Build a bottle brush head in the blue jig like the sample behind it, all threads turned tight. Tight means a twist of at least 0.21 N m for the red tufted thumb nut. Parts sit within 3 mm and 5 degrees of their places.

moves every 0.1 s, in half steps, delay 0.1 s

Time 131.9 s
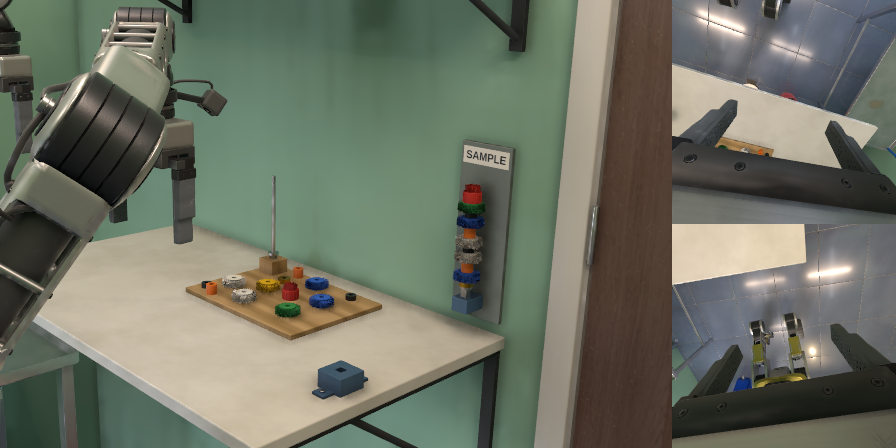C516 R449568490500600500575500434110e455528420 L382557557500600500424500566110e322533534

hold
R500496500 L500496500
R500482500e500484500 L500484500e500484500
R500466500e500466500 L500466500e500466500
R500454500e500456500 L500452500e502454498
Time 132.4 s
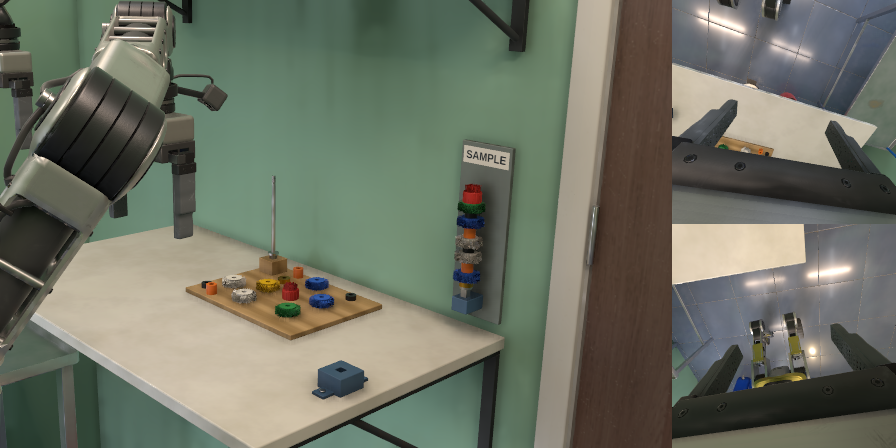C516 R449565490500600500575500434110e455527420 L382555557500600500425500566110e322532534

R500450500e498456502 L500448500e505454497
R500450500e498458502 L500452500e504456499
R500458500e500458500 L500458500e500460500
R500462500e500458500 L500462500e498460502
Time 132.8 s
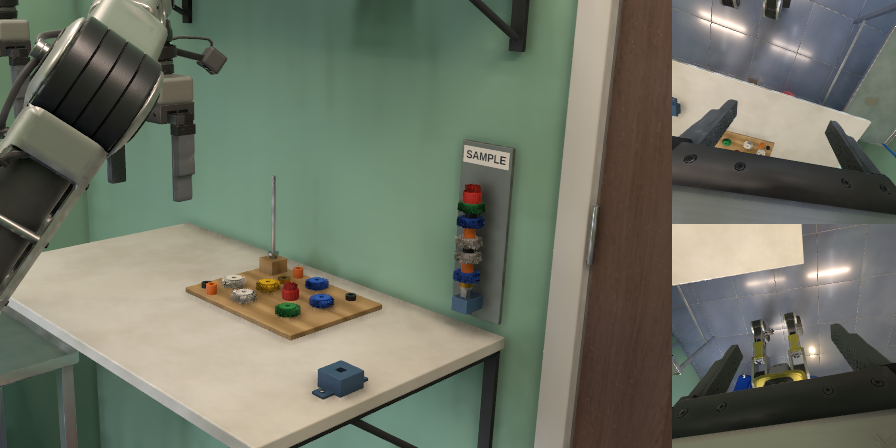C516 R449554490500600500575500434110e455518420 L382544557500600500425500566110e322522533

R500460500e500458500 L500460500e500458500
R500458500e500458500 L500458500e500458500
R500466500e502460498 L500466500e495460503
R500482500e505470497 L500482500e493474505
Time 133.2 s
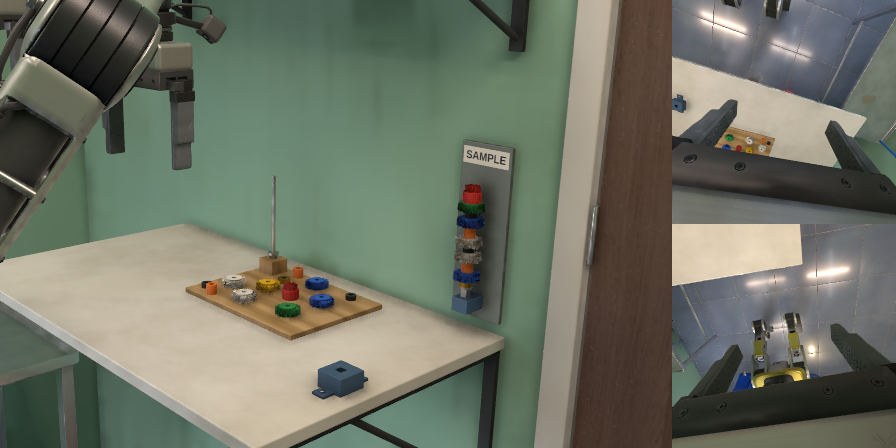C516 R449546490500600500575500434110e455509420 L382535557500600500425500566110e322513533

hold
hold
R500500500 L500500500
hold
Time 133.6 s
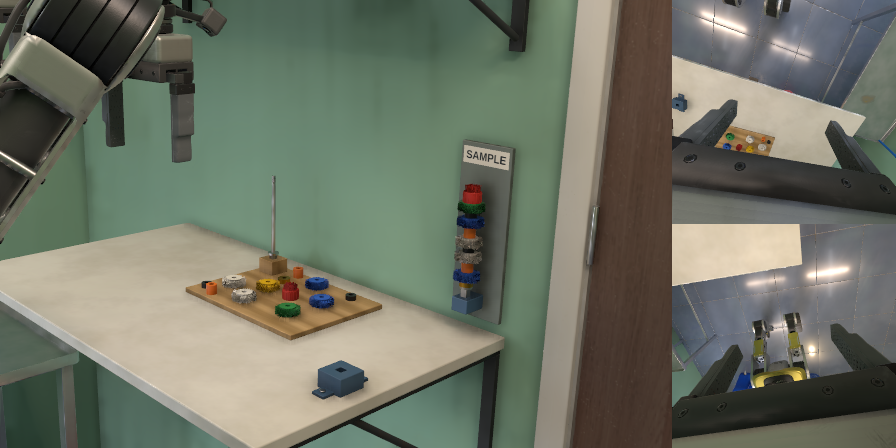C516 R449545490500600500575500434110e455505419 L382534557500600500424500566110e321510534

hold
B502500496
B506500485
B511500471
L504502501 B517499458
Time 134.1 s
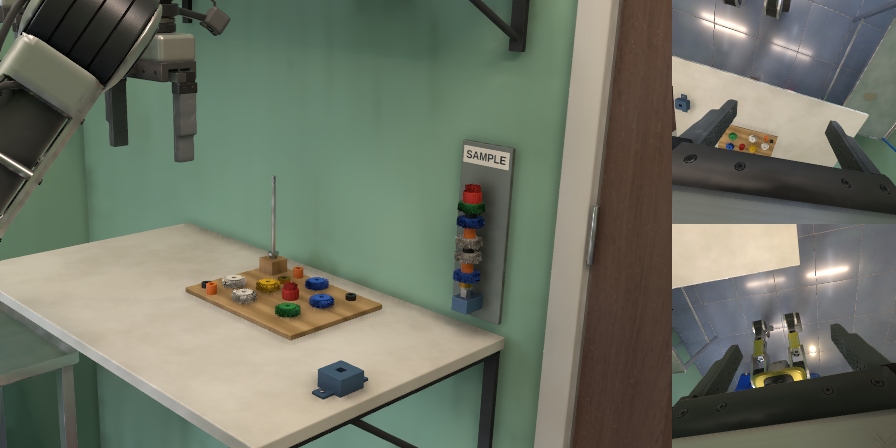C516 R451544488500600500574500432110e455505419 L386534558500600500426500568110e324510535

R502500498 B522499447
L504500501 B526499438
R502500498 B528498430
L502500498 B530498426
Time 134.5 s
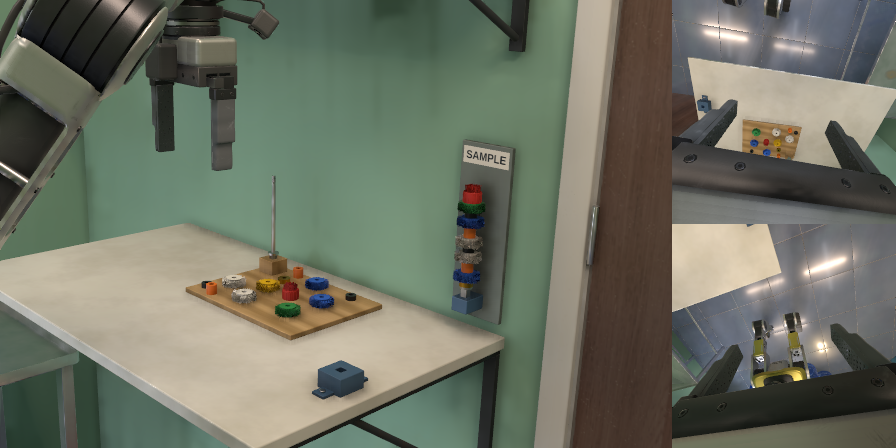C516 R465544480500600500562500421110e458505411 L413534559500600500438500579110e345510546

B530498424
B530498424
B529498427
B527498434
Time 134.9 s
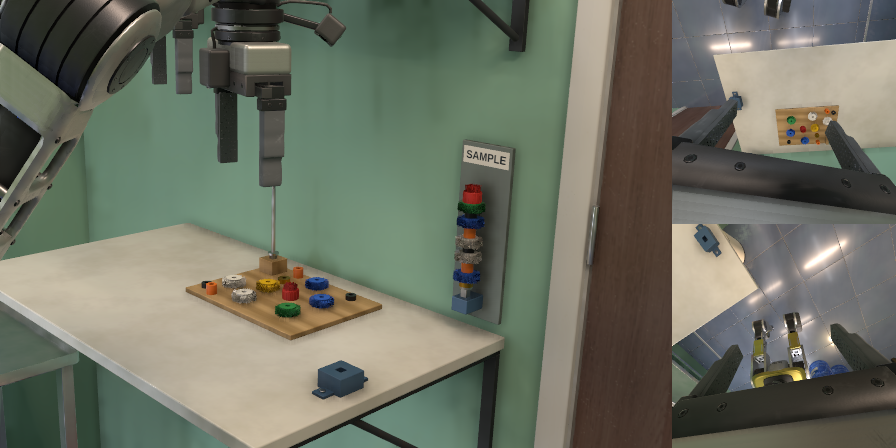C516 R481544464500600500542500409110e459505399 L448534553500600500458500591110e379510556

B523498442
B519499452
B514500464
R498500502 L498498502 B509500477
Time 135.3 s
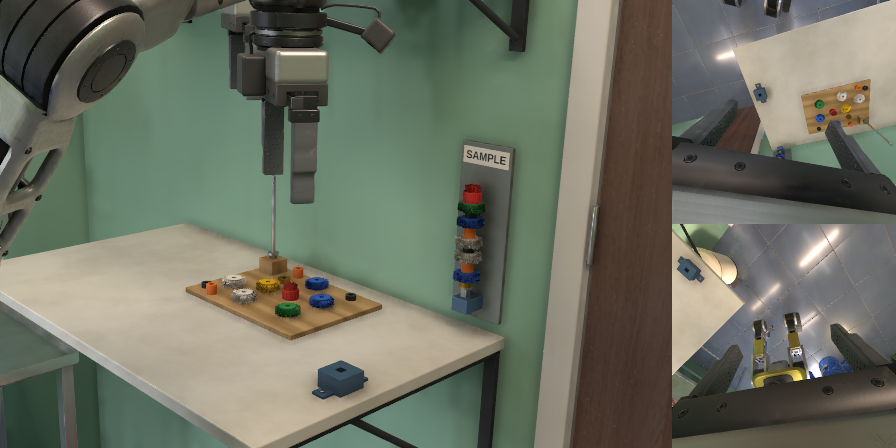C516 R491545451500600500527500404110e457505389 L473534544500600500473500596110e407510558

L497500504
R500500502 L496498501
hold
hold
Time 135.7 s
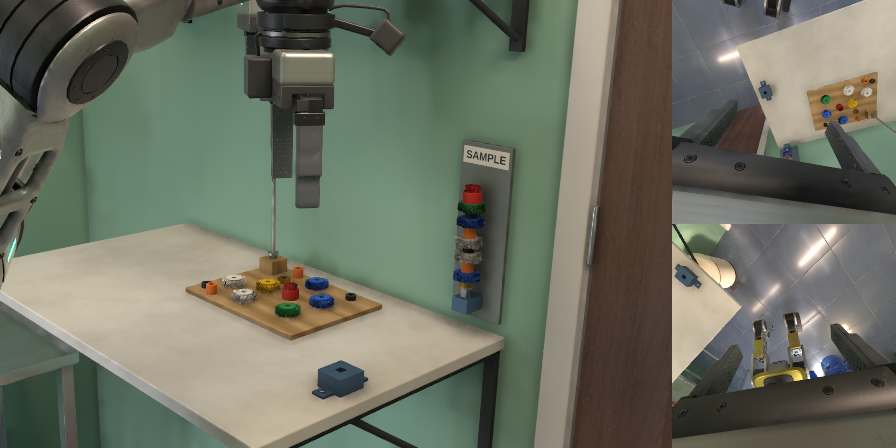C516 R492545449500600500524500403110e457505387 L476534542500600500475500597110e413510558

R500500500 L502502500
hold
hold
hold
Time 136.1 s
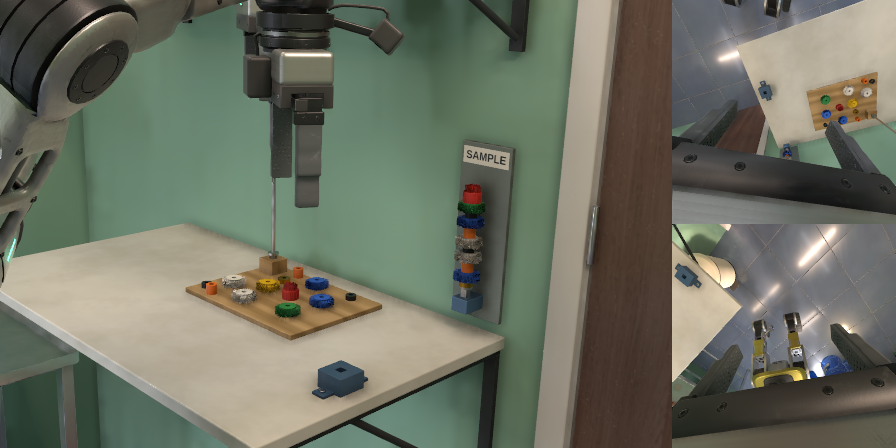C516 R492545449500600500524500403110e457505388 L476534542500600500475500597110e413510558

hold
L494520511502506502500
L488542522504512503500
L483564535507518505500
L482576541509522508500
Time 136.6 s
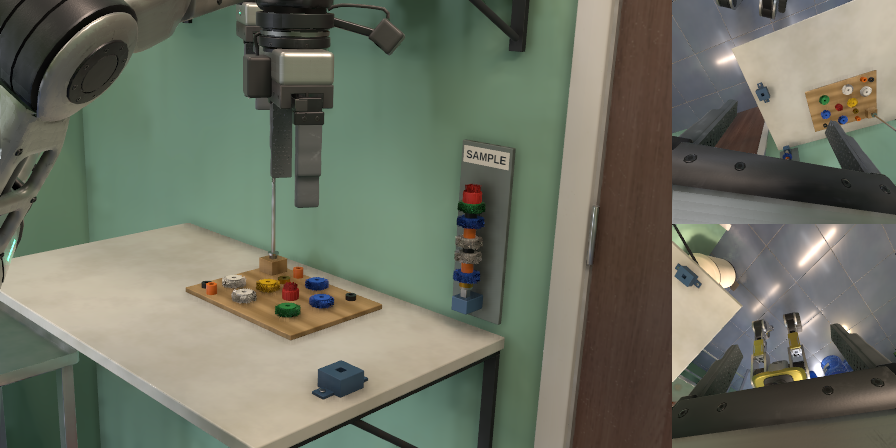C516 R492545449500600500524500403110e457505388 L475538545499600501480498598110e411512561

L480584543509524508500
L479584545509526508500
L477584545509526508500
L477584545509524508500
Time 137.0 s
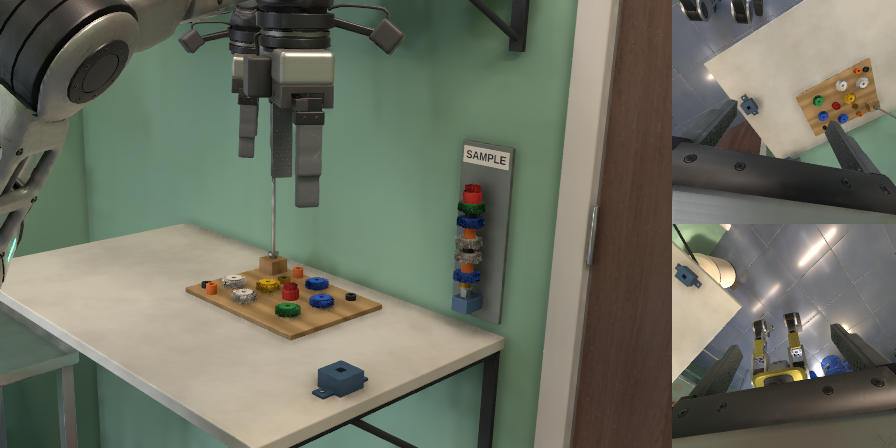C516 R492545449500600500524500403110e457505388 L470556554494599508497491600110e407519569

L479582545507524507500
L482578541507522505500e484544532
L485562534507518505500
L490544522505514505500
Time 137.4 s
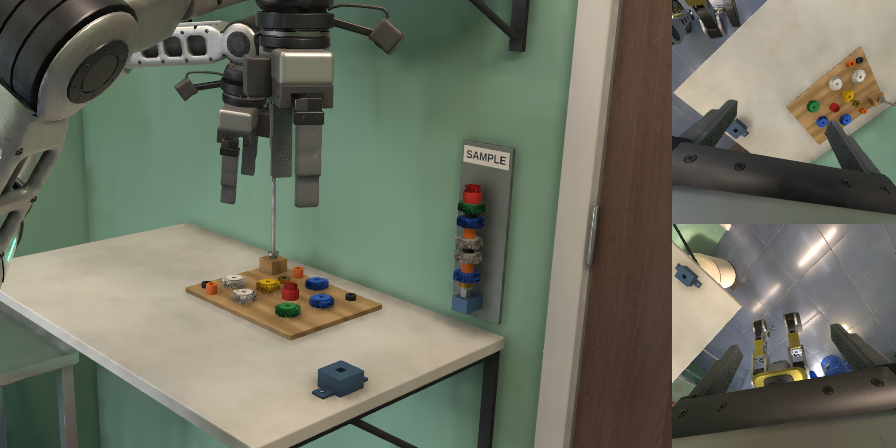C516 R492545449500600500524500403110e457505388 L466573563491598515515486598110e402528576

L494522511
hold
hold
hold
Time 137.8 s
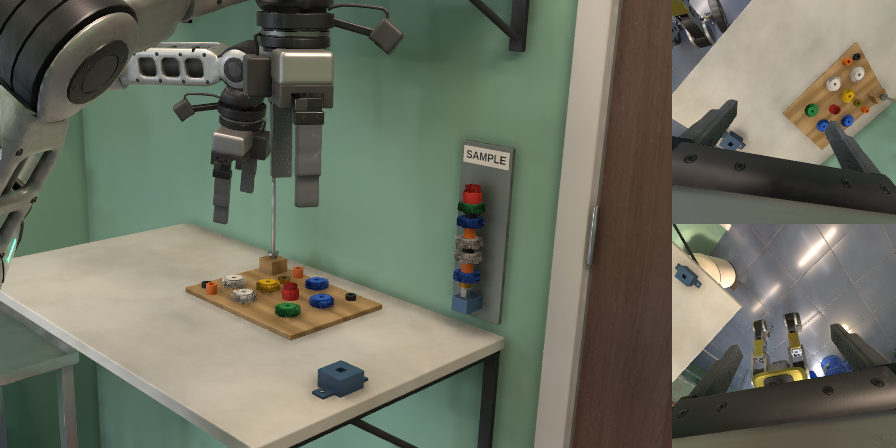C516 R492545449500600500524500403110e457505388 L464579566490598518522484596110e401531578

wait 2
L499500504500502498500
L497500516502504498500
L494498529505508497500
L492498543507514497500
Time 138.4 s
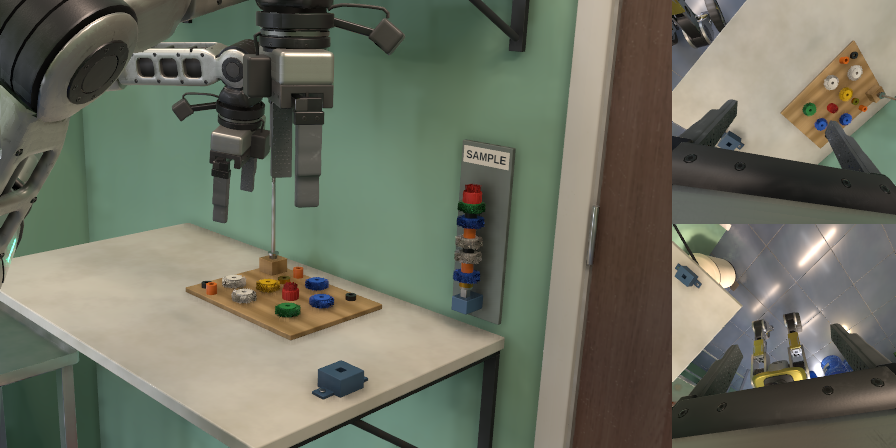C516 R492545449500600500524500403110e457505388 L464579568491598520524483596110e400531579

L489500557509520498500e468512510
L485502570511524496500e459516513
L481502578515530497500e455524514
L476508583516534499500e452534515
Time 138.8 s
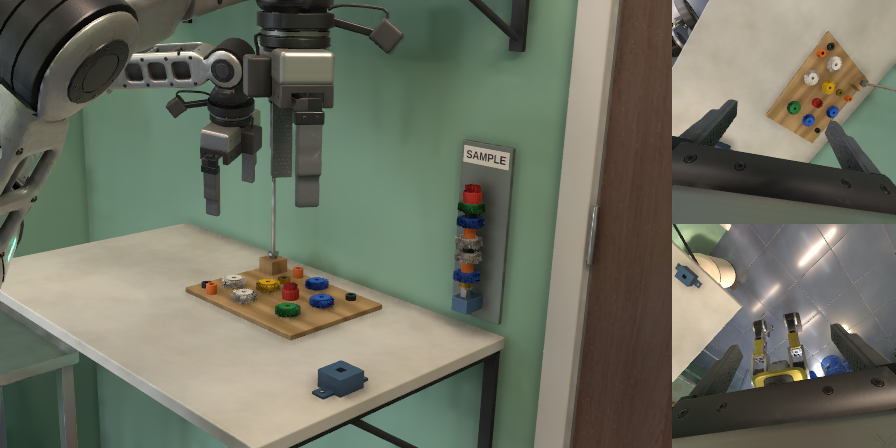C516 R492544449500600500524500403110e457505388 L461579581498596527537476589110e394534581

L476512585518538503500e452542515
L474516585519542506500e455546514
L474522583520546510500e455556514
L477526577522548512500e461564513
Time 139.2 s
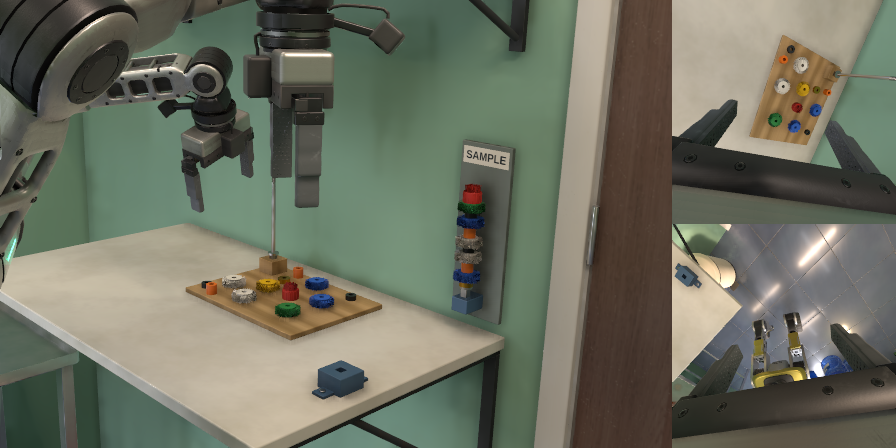C516 R492545449500600500524500403110e457505388 L456582599505592539562467571110e384543584

L483532568523550517500e469568510
L489536557523552519500e478566506
L499536547523554521500e485570505
L509534536524554523500e499570504
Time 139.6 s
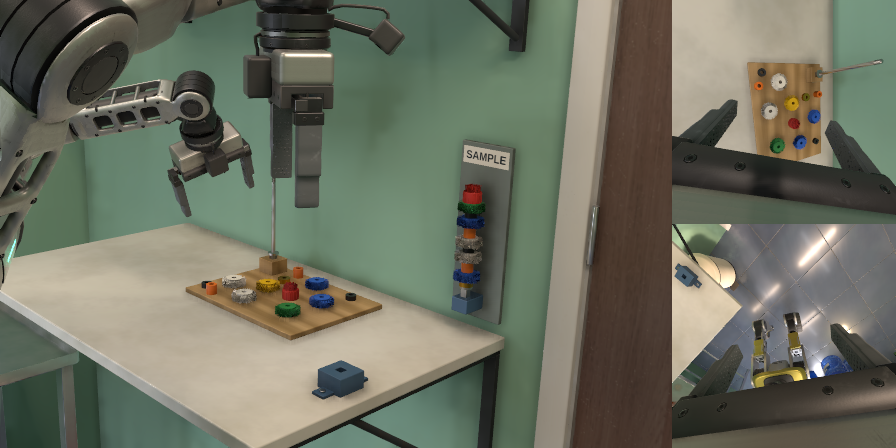C516 R492545449500600500524500403110e457505388 L452589613511586550587467537110e377557586

L518532524524552523500e508568502
L524530515524550523500e508562500
L531522508525548521500e517558497
L535518500523542521500e523554496
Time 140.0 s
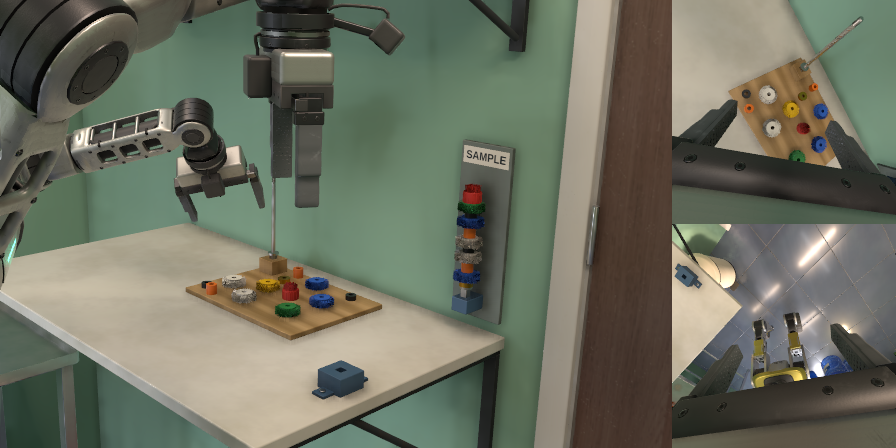C516 R492545449500600500524500403110e457505388 L457596618518579559598480497110e377571587

L535514497521538518500e521542496
L532510494517532516500e521534496
L528504493514526513500e515528497
L522502494511520508500e515520497
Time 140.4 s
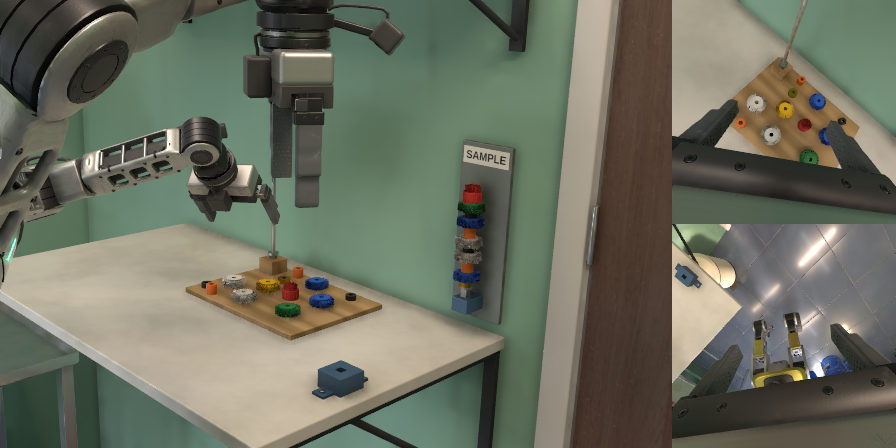C516 R492545449500600500524500403110e457505388 L464598617524573564595495469110e382581586

L515502495507512505500e509514498
hold
L502500498502502500500
hold
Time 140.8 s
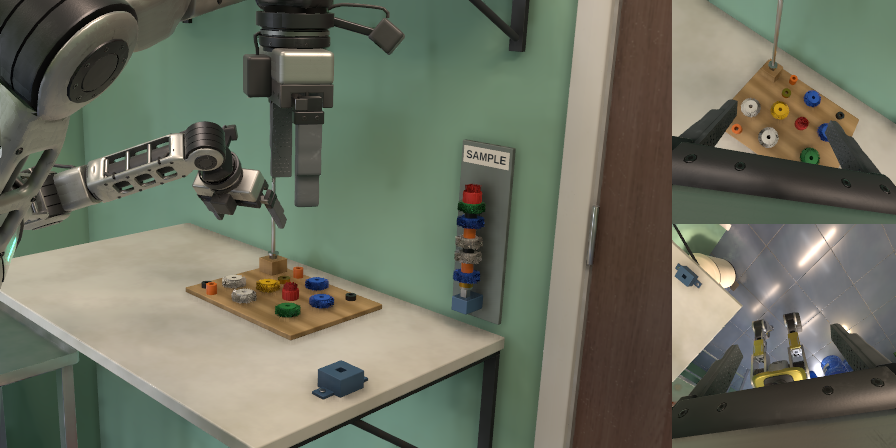C516 R492545449500600500524500403110e457505388 L466598616527571565592500462110e384584586

hold
L501502504500498500486
L506514523500490500500
L511530547500480500463
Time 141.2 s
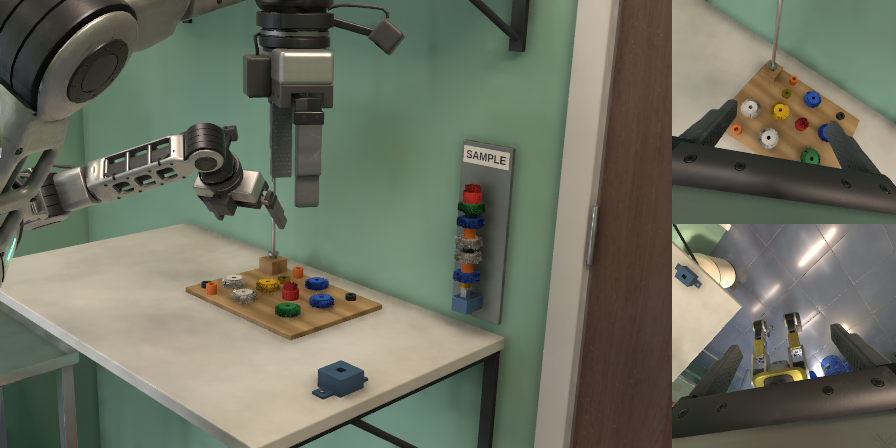C516 R492545449500600500524500403110e457505388 L467599617526571566593500463110e384584586

L517544570498472500500
L521552583500466498460
L522556588500464498500
L522556586500464500460
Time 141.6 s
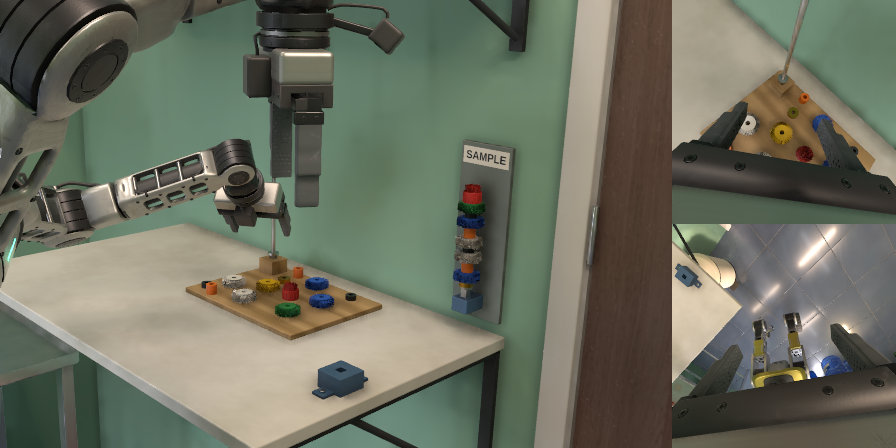C516 R492545449500600500524500403110e457505388 L470608632512571569599500483073e394590584

L517546570500470500470
L513532549502480498500
L505516527502490498500
hold
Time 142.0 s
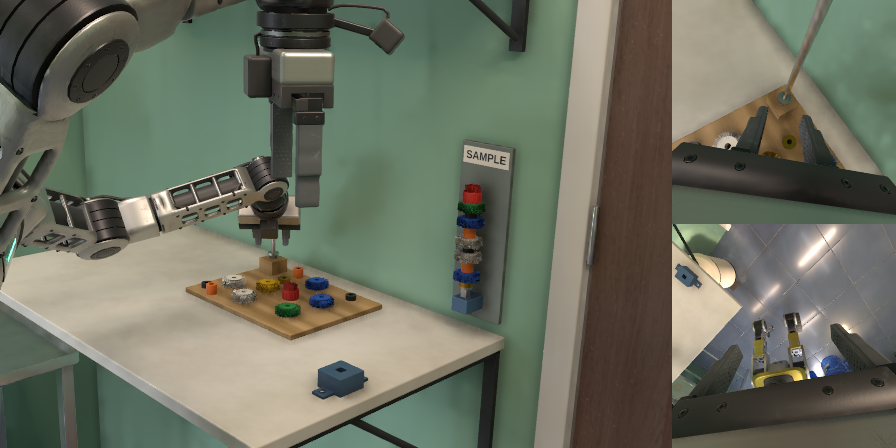C516 R492545449500600500524500403110e457505388 L473617645499571570600500502040e408594580

hold
hold
L499504516500500500494
L500508533500500500487
L498512542
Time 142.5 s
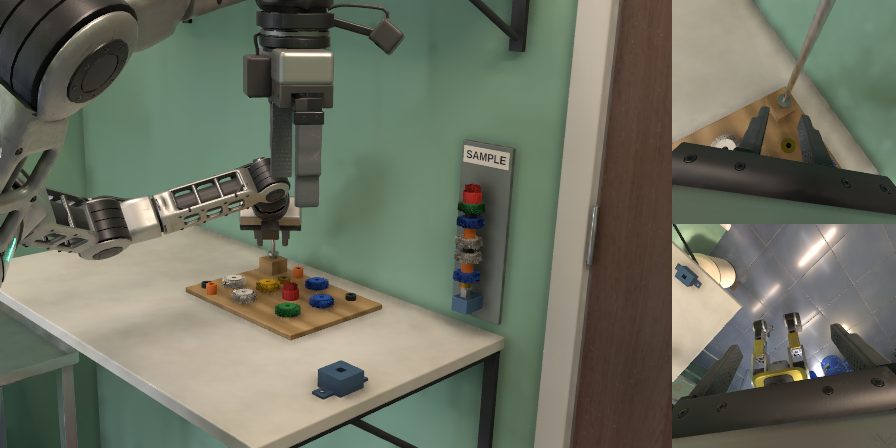C516 R492545449500600500524500403110e457505388 L473618647498571571600499503034e410594580

L498510542500500500495
L499508538
L500508533
L501506518
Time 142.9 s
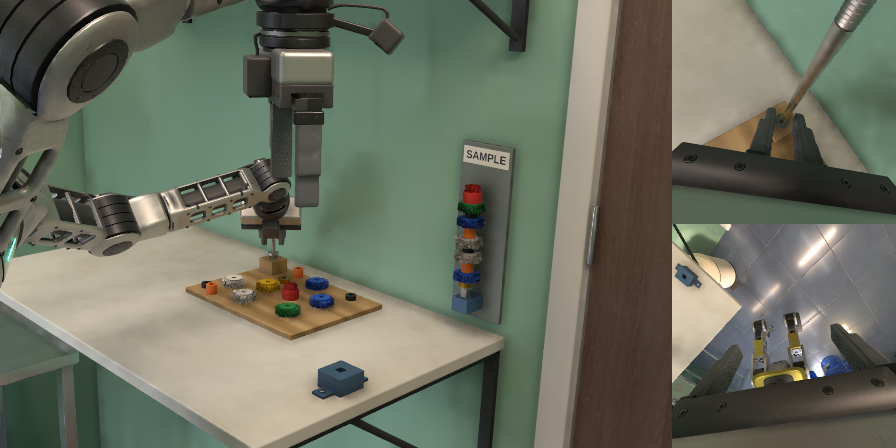C516 R492545449500600500524500403110e457505388 L473620656498571570600500503022e414591579

hold
hold
L500498500500500500478
hold
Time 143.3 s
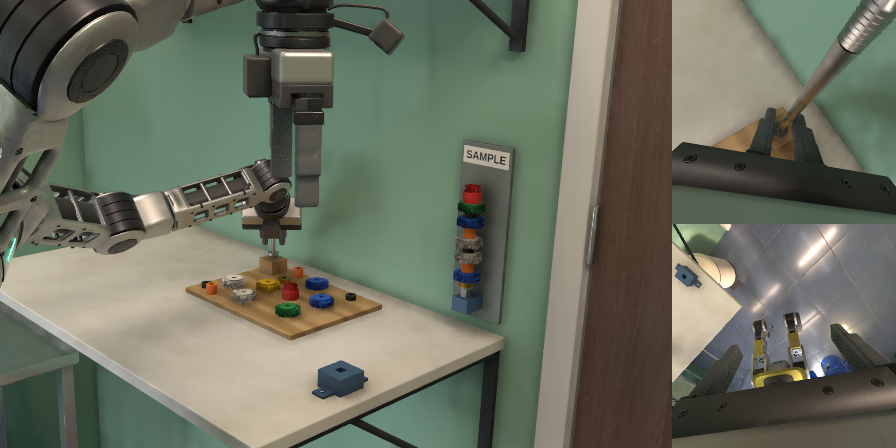C516 R492545449500600500524500403110e457505388 L473621658498571570600499503022e415591579

L500500500
hold
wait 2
L500476500
L500454498
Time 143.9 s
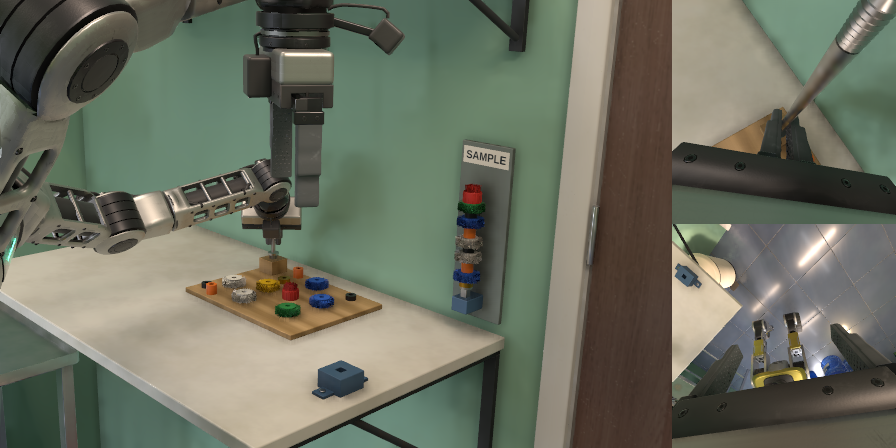C516 R492545449500600500524500403110e457505388 L473620658498571570600500503008e415591579

L502442490500504500500
L508452477502510500500
L517472452502520500500
L524492427500532500500
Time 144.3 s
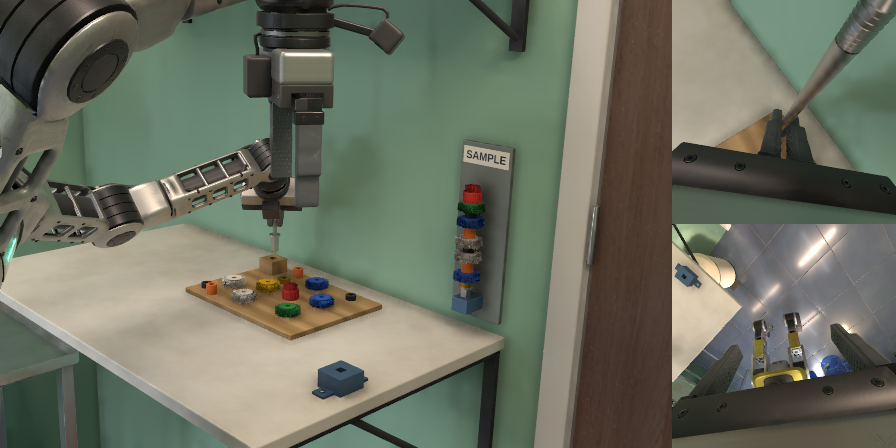C516 R492545449500600500524500403110e457505388 L474610655502571571600500498008e414588580

L529500412500538500500
L529502410500540500500
L532502408498540500500
L531502410498540500500e467510502
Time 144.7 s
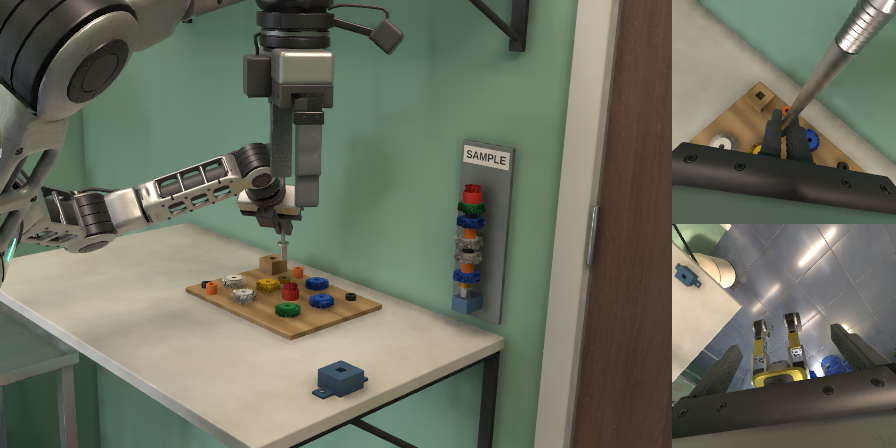C516 R492545449500600500524500403110e457505388 L480610637521570568596500471008e403592582

L532502408500540500500e474512499
L530502408500540500500
L530502408500540500500
L530502408498540500500
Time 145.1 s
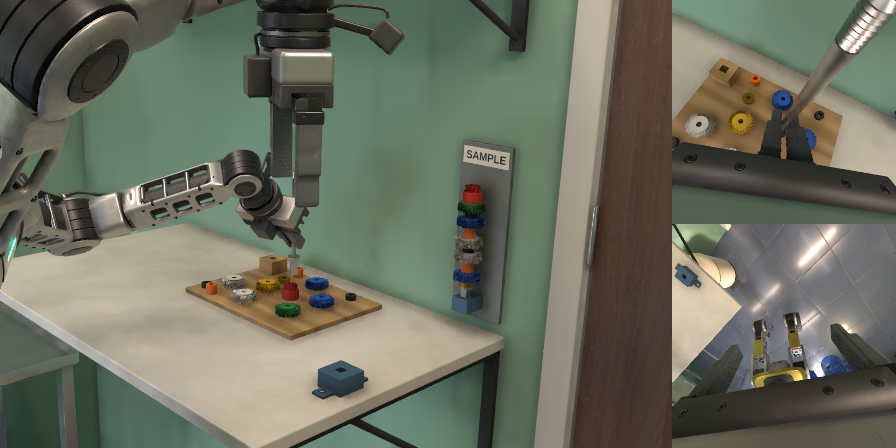C516 R492545449500600500524500403110e457505388 L487610617540570559583500444008e397594582

L530502408498540500500
L528502408500540500500
L528502406500540500500
L528502406500540500500
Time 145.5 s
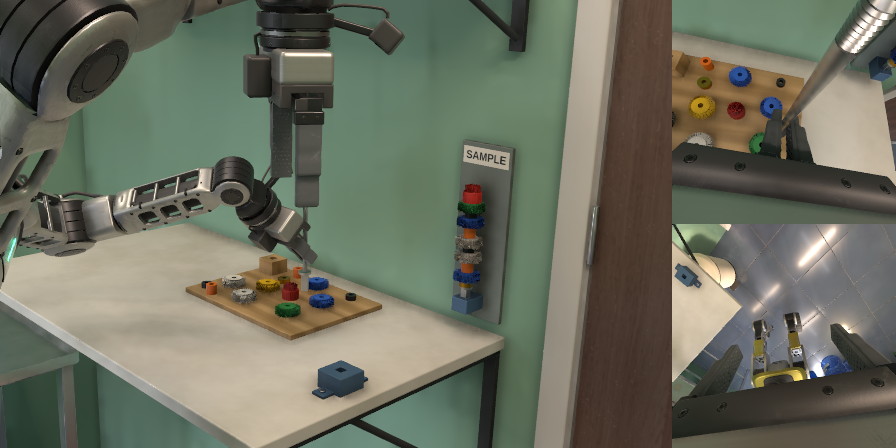C516 R492545449500600500524500403110e457505388 L493610597555570545563500422008e395594582

L528500406500540500500e514514492
L526502405500540500500e516518491
L526502405500540500500
L526500407500540500500
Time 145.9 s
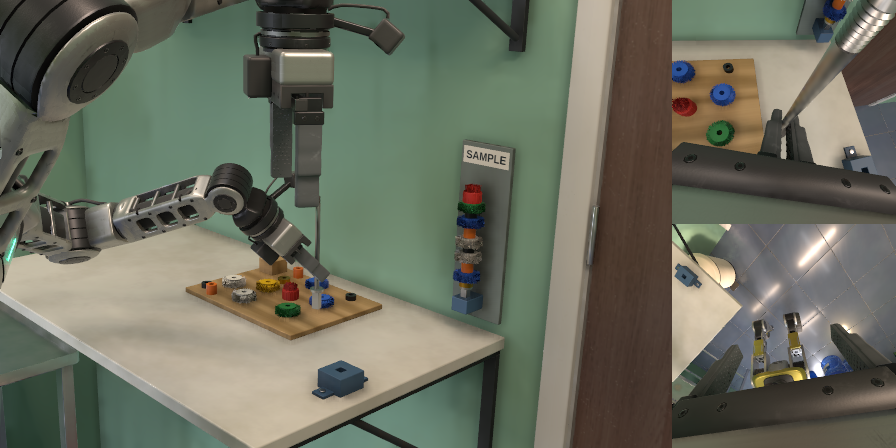C516 R492545449500600500524500403110e457505388 L499611577566571527538500407008e397597581

L526500405498540500500
L524500409498538500500
L518502426500532500500
L512502445500522500500
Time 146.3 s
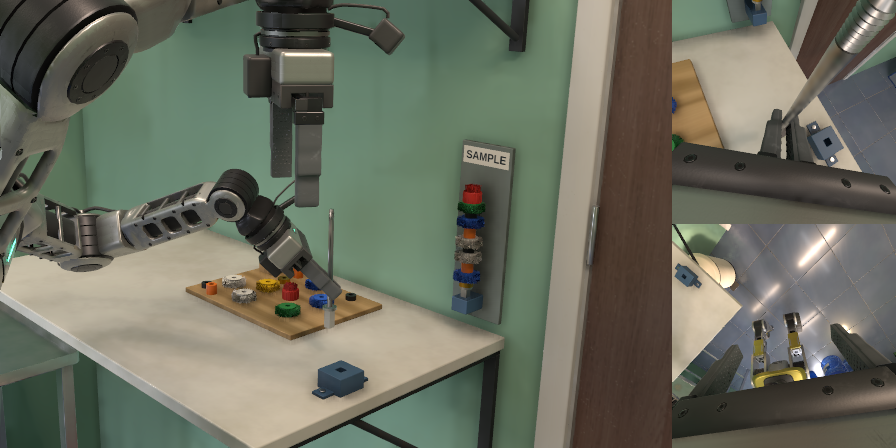C516 R492545449500600500524500403110e457505388 L505611558570571507510500401008e403599579

L508500471500512500500
hold
hold
hold
hold
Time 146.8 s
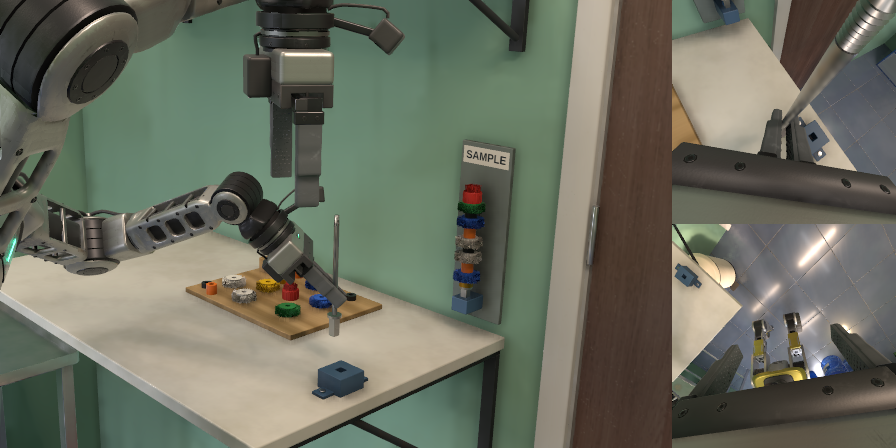C516 R492545449500600500524500403110e457505388 L506611552571571502503500400008e406600578

L503502482
L506504460e522520482
L509504443
L509506441
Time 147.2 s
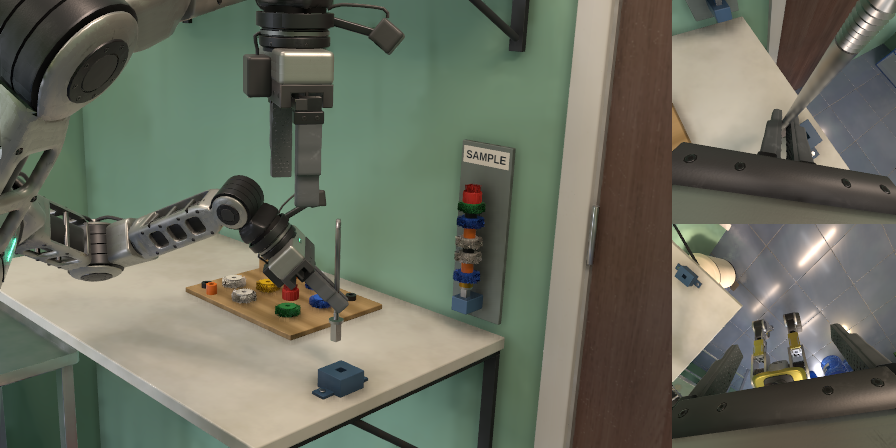C516 R492544449500600500524500403110e457505388 L507612547571571502503500400008e408602576

L509510445
L507514454
L503516472
L500518488
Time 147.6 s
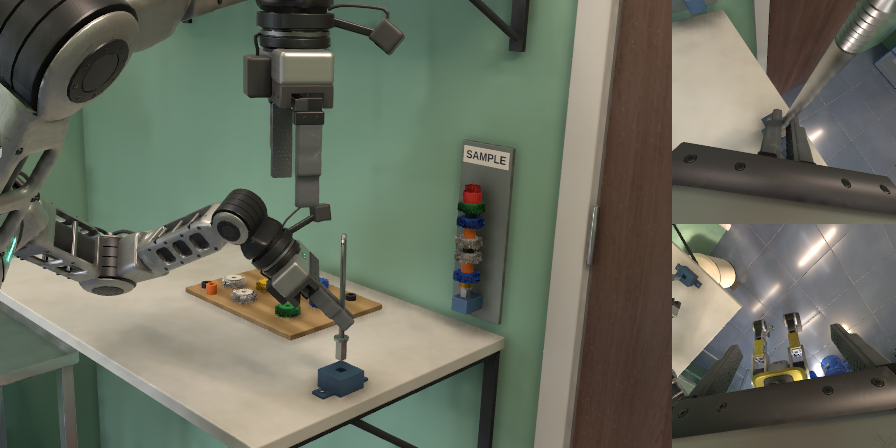C516 R492545449500600500524500403110e457505388 L509614536571571502503500400008e415606571

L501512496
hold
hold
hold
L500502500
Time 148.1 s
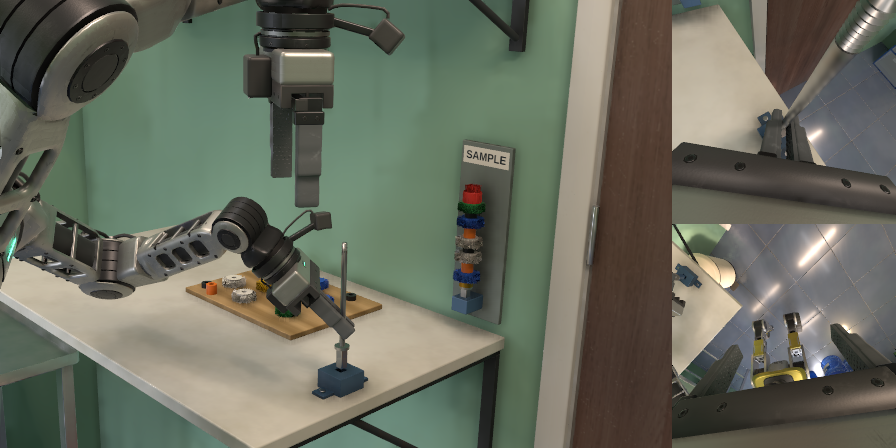C516 R492545449500600500524500403110e457505388 L509617536571571502503500400008e415607570

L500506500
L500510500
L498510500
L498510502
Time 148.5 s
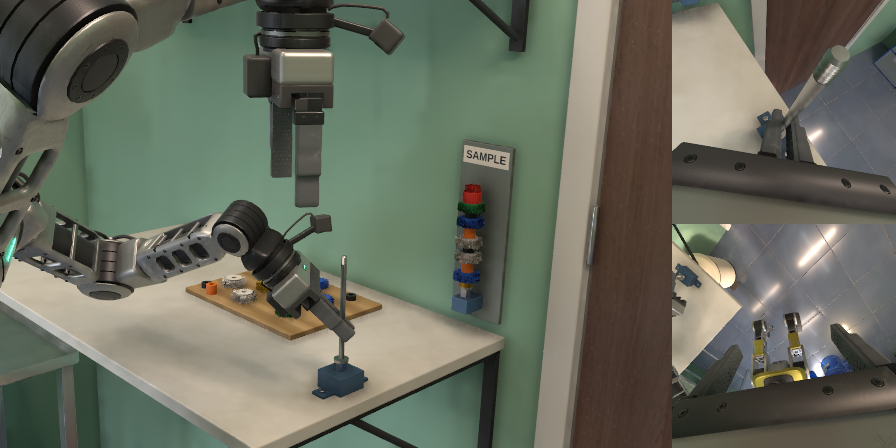C516 R492545449500600500524500403110e457505388 L509618535571571502503500400008e414607570

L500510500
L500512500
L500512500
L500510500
